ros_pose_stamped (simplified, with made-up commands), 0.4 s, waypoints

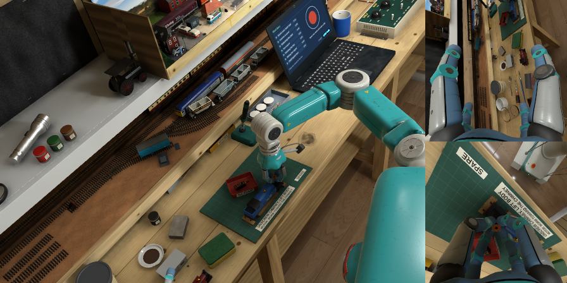R 435 -299 68, 0 0 -100, 32 95 0, 7, tips 0 -10 122, 10 0 123, 0 10 123, -10 0 123. L 447 269 347, 39 -76 -52, -91 -24 -34, 126, tips 0 73 123, 73 0 123, 0 -73 123, -73 0 123. Base. Camera 84 495 1090, 41 -60 -68, -90 -38 -20
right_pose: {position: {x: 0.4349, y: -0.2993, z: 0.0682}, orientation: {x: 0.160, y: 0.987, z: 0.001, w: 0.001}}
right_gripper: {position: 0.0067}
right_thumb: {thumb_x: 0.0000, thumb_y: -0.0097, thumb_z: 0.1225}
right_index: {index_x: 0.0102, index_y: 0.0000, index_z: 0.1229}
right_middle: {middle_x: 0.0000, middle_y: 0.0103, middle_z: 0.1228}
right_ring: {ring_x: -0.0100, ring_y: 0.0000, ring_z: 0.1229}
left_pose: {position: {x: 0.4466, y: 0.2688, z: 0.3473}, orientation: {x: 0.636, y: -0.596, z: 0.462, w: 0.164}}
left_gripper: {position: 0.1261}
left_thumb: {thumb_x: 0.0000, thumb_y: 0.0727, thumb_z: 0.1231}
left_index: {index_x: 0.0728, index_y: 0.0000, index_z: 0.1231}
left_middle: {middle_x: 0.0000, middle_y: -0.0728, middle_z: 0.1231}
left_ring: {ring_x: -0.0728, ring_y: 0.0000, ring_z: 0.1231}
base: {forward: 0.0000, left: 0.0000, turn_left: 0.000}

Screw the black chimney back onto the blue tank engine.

right_pose: {position: {x: 0.4348, y: -0.2999, z: 0.0687}, orientation: {x: 0.159, y: 0.987, z: 0.001, w: 0.000}}
right_gripper: {position: 0.0083}
right_thumb: {thumb_x: 0.0000, thumb_y: -0.0115, thumb_z: 0.1228}
right_index: {index_x: 0.0120, index_y: 0.0000, index_z: 0.1230}
right_middle: {middle_x: 0.0000, middle_y: 0.0123, middle_z: 0.1230}
right_ring: {ring_x: -0.0117, ring_y: 0.0000, ring_z: 0.1231}
left_pose: {position: {x: 0.4462, y: 0.2689, z: 0.3474}, orientation: {x: 0.636, y: -0.596, z: 0.463, w: 0.163}}
base: {forward: -0.0001, left: 0.0000, turn_left: 0.000}
